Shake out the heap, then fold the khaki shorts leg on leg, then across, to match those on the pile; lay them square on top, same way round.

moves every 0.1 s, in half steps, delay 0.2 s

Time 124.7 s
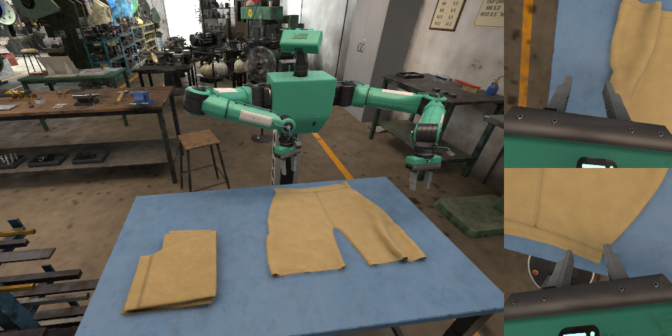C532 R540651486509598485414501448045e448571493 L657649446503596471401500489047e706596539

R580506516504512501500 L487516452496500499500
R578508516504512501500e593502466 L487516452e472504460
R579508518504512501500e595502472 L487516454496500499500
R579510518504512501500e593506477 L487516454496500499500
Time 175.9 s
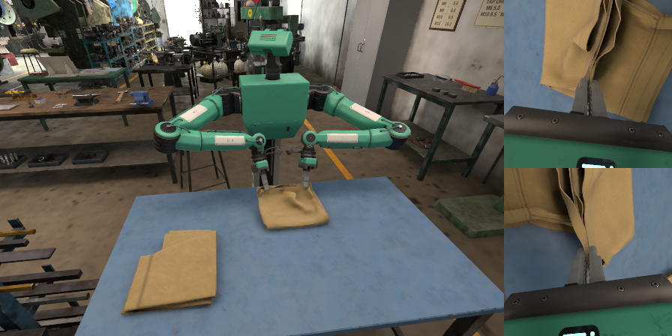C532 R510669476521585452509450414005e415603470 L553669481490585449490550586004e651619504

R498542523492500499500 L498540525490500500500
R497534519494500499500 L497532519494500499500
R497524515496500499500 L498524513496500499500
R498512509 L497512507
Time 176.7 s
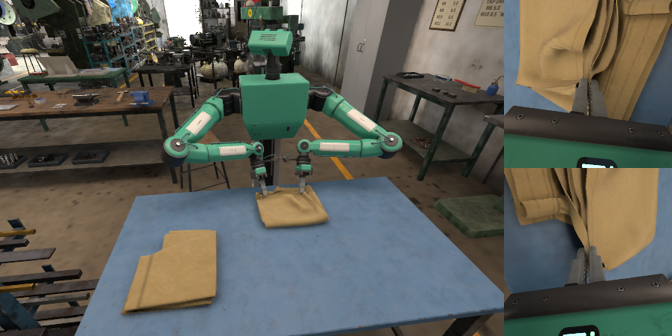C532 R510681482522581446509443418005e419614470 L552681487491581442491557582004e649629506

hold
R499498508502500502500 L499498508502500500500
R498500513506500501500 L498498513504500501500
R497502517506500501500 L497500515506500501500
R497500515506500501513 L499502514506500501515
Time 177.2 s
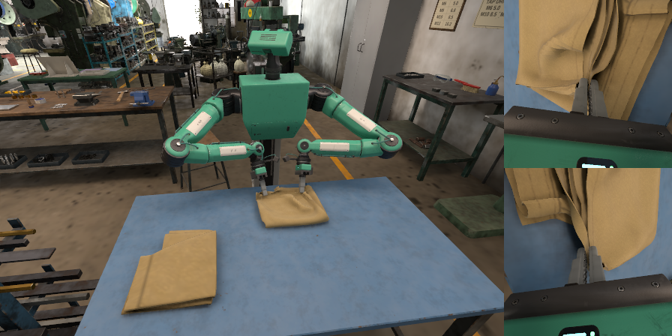C532 R510682483522582447509444417005e419614470 L552681488491582444491556583004e649629506

R498498511 L498498511506500501500
R501494504504500501525 L499494506504500501527
R501492504506500501500 L498492502504500501500
R499490504508500501527 L501490504506500501500
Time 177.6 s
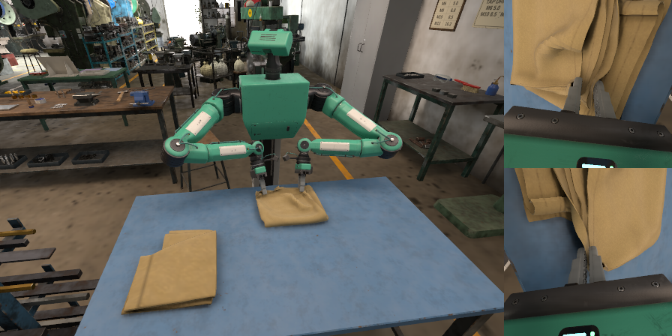C532 R509681485521584450510447415005e419614470 L552680490490584447490552585031e649628506

R497484507513500502500 L501482506513500502500
R499474506519500503512 L499474506521500502504
R499466504527500503500e486448501 L499466504527500503500
R500460498531500504504 L500460500531500502503
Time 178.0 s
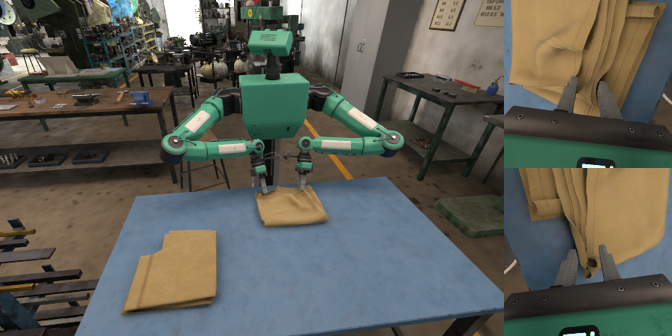C532 R509678486520589458510456411034e417609470 L552677491489589455490544589035e650625506

R500454490531500504500 L500452490531500502500e510448488
R502450479529500503506 L502448479529500503507e510446490
R504446465527500503500 L504444465527500505500e509446494
R505442448525500503506 L507440450525500503506e509450494
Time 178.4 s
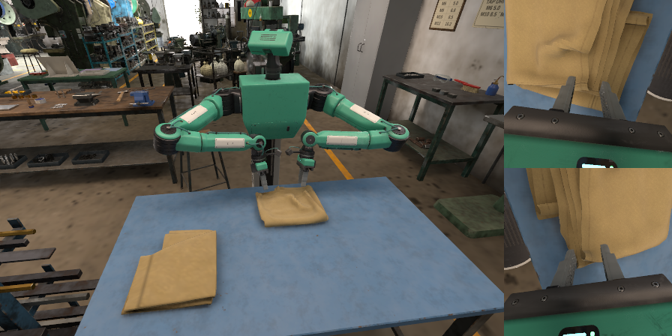C532 R509669484518596478511476403044e413597471 L552668489487596475489524597045e652615503

R508440433523500502500 L512442433523500504500e501462494
R510444423521500502508 L516448424521500502507e499470492
R511454415519500503500 L521458415517500503500e494476491
R510470411516500501507 L524470412514500501508
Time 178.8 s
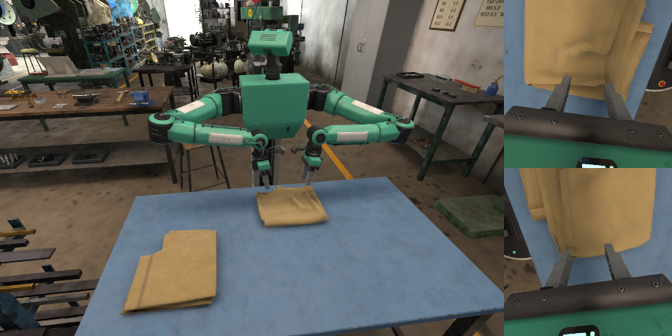C532 R511657470516599495511493401058e411588472 L554657475485599492489506599058e653606502

R510484413514500501500 L525484414514500501500
R509496417513500502506 L522496421513500502505
R508506425511500502500 L521506427511500502500
R506512434508502501503 L520512435508500501504
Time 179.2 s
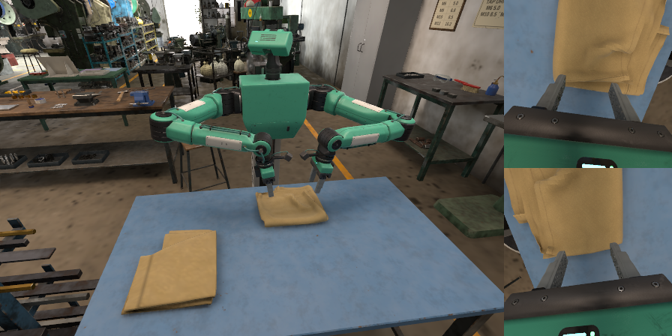C532 R513653452515599506512505401071e415588470 L559653457484599503489495599071e650604500

R505516452506502501500 L516516452506500499500
R502516469504500501500e524506489 L511516470504500499500
R502510487e517504493 L504510487
Re507504497
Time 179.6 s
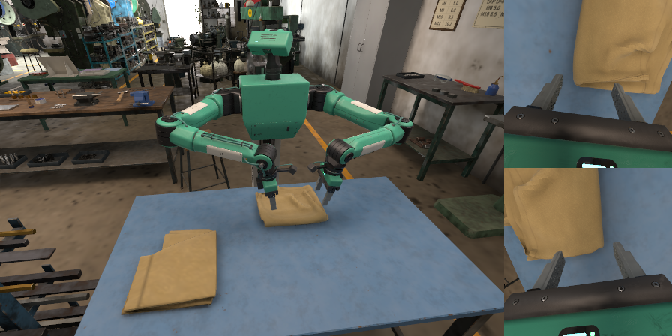C532 R514657441514598512511511401074e420590467 L562656446483598508489490599075e647605497

L498498502500500500500
hold
hold
R502502502500500498500 L500502500499500496500
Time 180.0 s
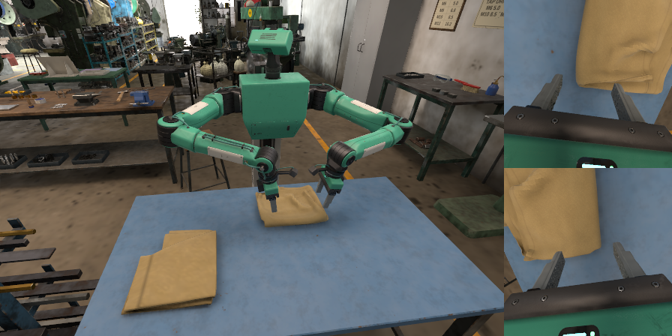C532 R514657440514598512511511401074e420591467 L562657446483598509489489599075e646605497

R503504504501502494500 L498504502501500492500
R503510506502502489500 L496510503502500487500
R505514507502502487500 L494516503501502486497
R508520509502500487500 L494522503501502484500
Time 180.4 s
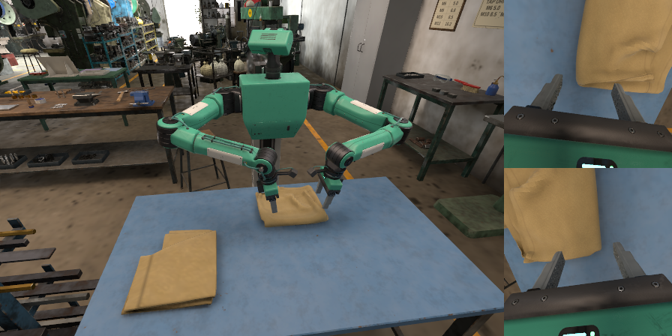C532 R515658440518598513511511401074e419592468 L562658446488599510489489599075e644605495

R507522507499502486497 L496524503501502482500
R505524507501502486500 L498528502501502482500
R505526505501502486500 L498530502503502483500
R505530505501500486500 L501532504503502483500
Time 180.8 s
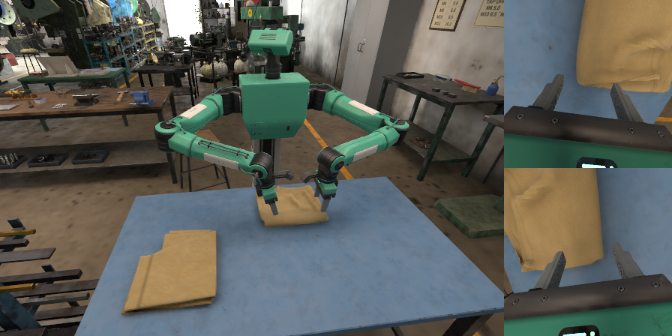C532 R516663442528595513511511401071e416598469 L561664446501599510489490599072e639605491

R505532505501502486500 L501534504501502484500
R505534505502502487500e493524505 L501536504501502484500
R505536503500502490500e495526505 L502536502501500486500
R502540502e499528504 L502540502501500492500
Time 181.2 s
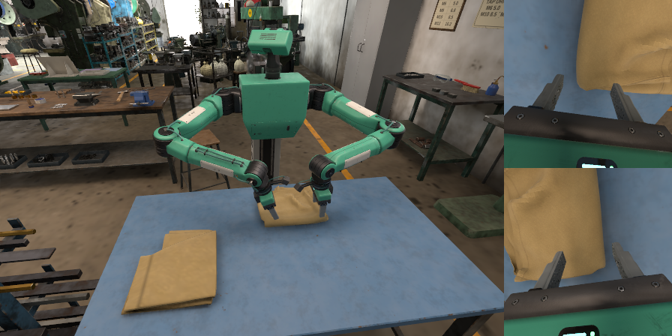C532 R517670442537592514511511401071e413603471 L562671446513598512489489599072e634607488

R500544502500500498500e506526501 L502544502
R500542502 L500544502
R500540502 L500540502
R500530502 L498530502
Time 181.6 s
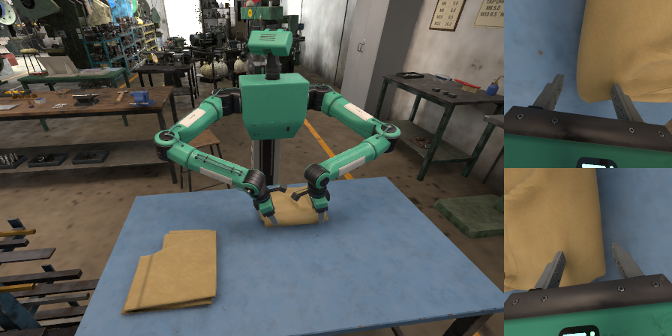C532 R518679442539591514511511401071e413608472 L562680446516598513489489599072e631611487

R501520504 L500520502
R500510502 L500510502
hold
hold
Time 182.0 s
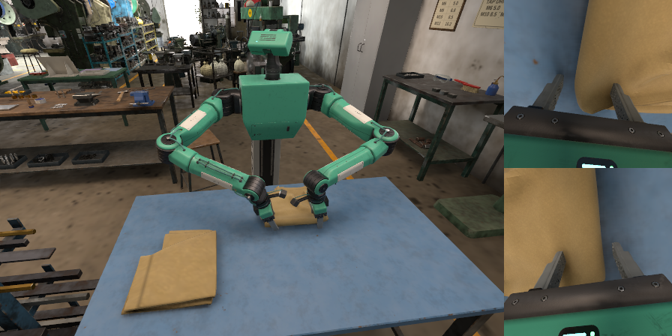C532 R518684442539591514511510401071e414611472 L562685446516598512489489599072e631613488

hold
R500500502496500499500 L500502502496500499500
R500502502494500499500 L500504502492500499500
R501502504494500499500
hold
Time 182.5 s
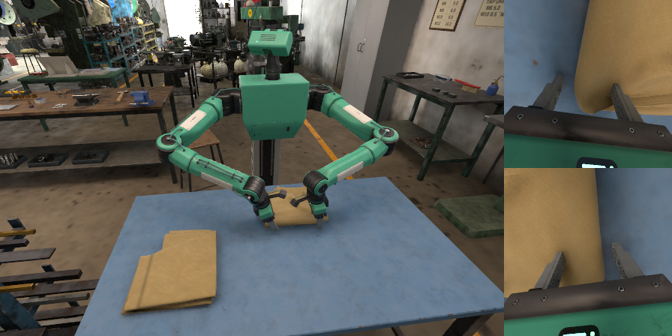C532 R518684442540591512511508401071e413611472 L562686446516598510489492599072e631614488

R500502502
hold
R500502502500500500491 L501500504500500500491
R499502506502500500500 L499500506
R499502508502500502489 L499502508502500500488
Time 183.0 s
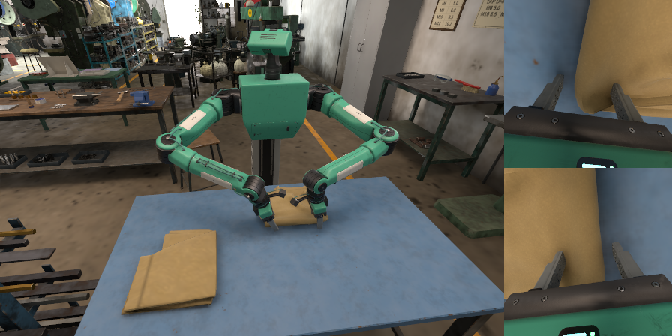C532 R518685442540591511511507401071e413611472 L562686446516598509489493599072e631613488

R498502511502500502500 L500502510
R500502510502500502492 L500502510502500502492
R498502513504500499500 L500502512504500501500
R500502510504500499493 L500502510504500499494
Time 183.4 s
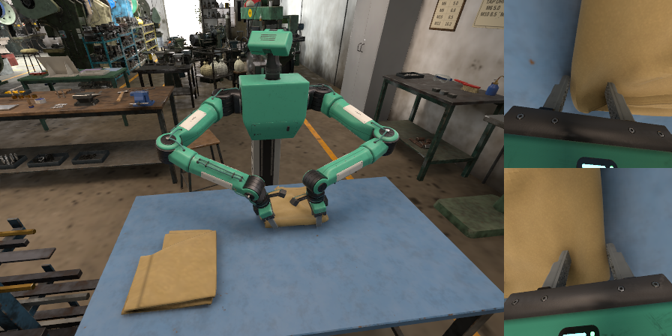C532 R517685444540591513511509401047e413611473 L562686447516598511489491599046e632614488

R498502513504500501500 L498502511504500499500
R498502511504500501492 L500502512504500501492
R500502512506500501500 L500502512506500501500
R500502512506500501494 L500502512508500501493
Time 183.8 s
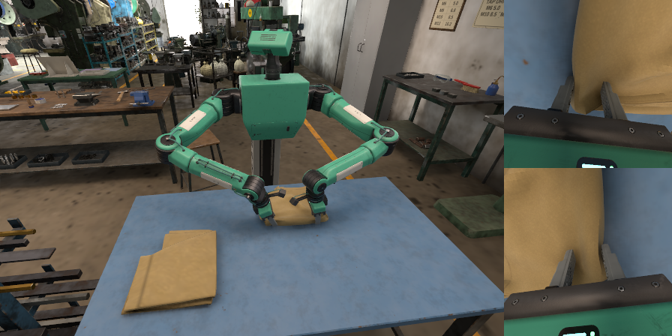C532 R517684445539591516511512401033e413612473 L561686449516598514489488599034e632614488

R498502513509498502500 L500502510508500501500
R498502511511498502493 L500502512511500502493
R498502511513500502500 L500502512513500502500
R498504513513500504493 L500502512514500501493
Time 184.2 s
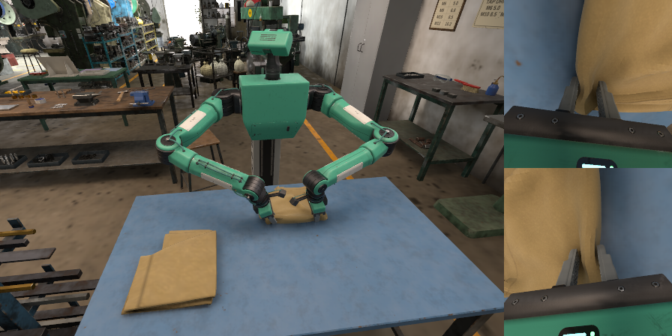C532 R517684447539590520511517402022e414612473 L561686451515597519489483598022e631615488

R498502511511500502500 L500500510510500500500
R498504511506500501492e507500497 L500502510506500501492
R498502509504500501492 L501502508504500499492
R497506507502500502494 L503508507502500500494
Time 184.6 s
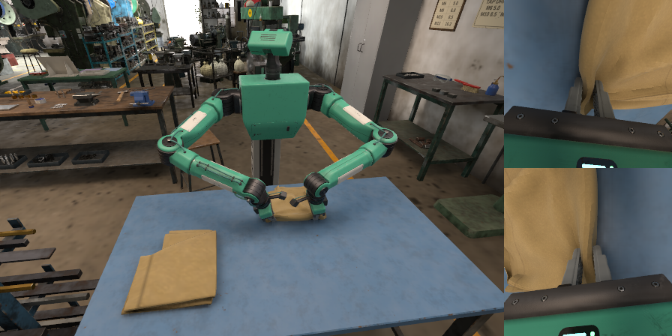C532 R517684448539588527511525404013e414613472 L561685452514595526489475596012e630615488

R499508504500500502494 L503508504500500500495
R498510502500500502495
R499508504500500502495
R499508504500500502495
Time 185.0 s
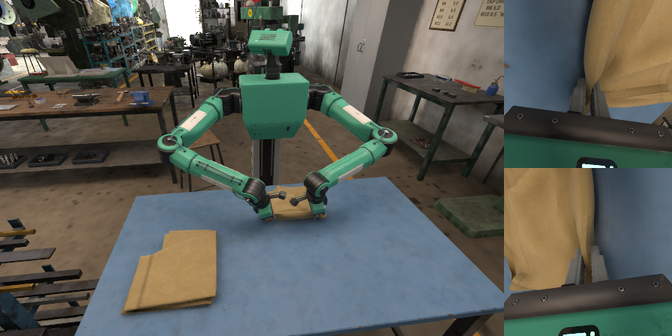C532 R517684449539588528511526404011e415612472 L561684453514595527489474596008e630615488

hold
hold
R497500505 L503500504502500500500
R497488505502500502500 L503488504
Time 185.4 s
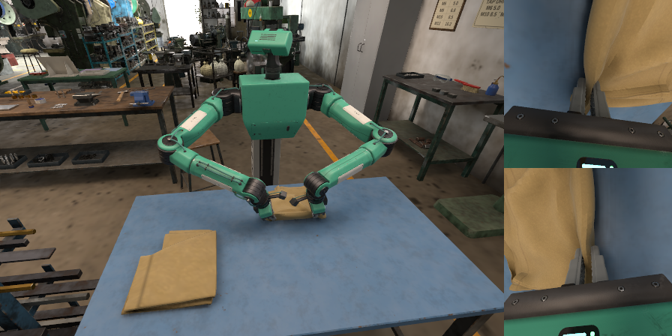C532 R517683449538588528511526404011e415612472 L561684453514595527489474596008e630615488

R499472504504500501500 L503472506504500499500
R499458506504498501500 L501458508504500499500
R499450508504498501500 L500450510
R499448508 L500450510502500500500
